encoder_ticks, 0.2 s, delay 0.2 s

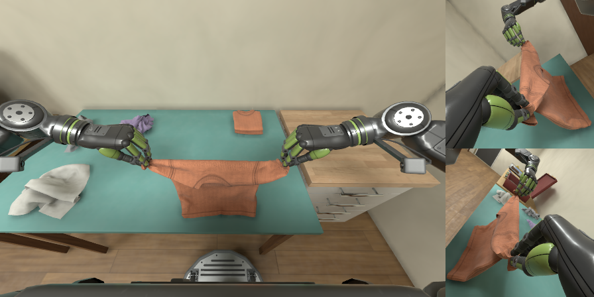R joints 62 79 -54 122 136 -57 -54, 341 -175 1049, 3 41 -91, 7 91 41, 0, tips 15 39 125, 20 51 126, 3 49 127, -12 47 122, -28 49 109. L joints 100 85 -95 118 146 -59 -65, 342 215 1048, 3 -40 -92, -9 91 -40, 0, tips 14 -37 125, 21 -51 126, 4 -49 127, -13 -47 122, -27 -49 109. Torso joints 402. Base. Head 0 48. Camera 100 0 1370, 67 0 -74, 0 -100 0
2749,2948,1436,3441,3596,1396,1434,0,15,39,125,20,51,126,3,49,127,-12,47,122,-28,49,109,3182,3017,963,3395,3705,1372,1306,0,14,-37,125,21,-51,126,4,-49,127,-13,-47,122,-27,-49,109,402,0,0,2048,2050,2593

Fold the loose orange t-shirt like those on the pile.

2755,2841,1411,3326,3511,1353,1437,0,17,60,117,20,40,121,4,42,123,-12,47,122,-28,49,109,3180,2914,903,3281,3696,1385,1256,0,17,-58,117,20,-38,121,4,-43,122,-13,-48,122,-27,-49,109,403,0,0,2048,2051,2593
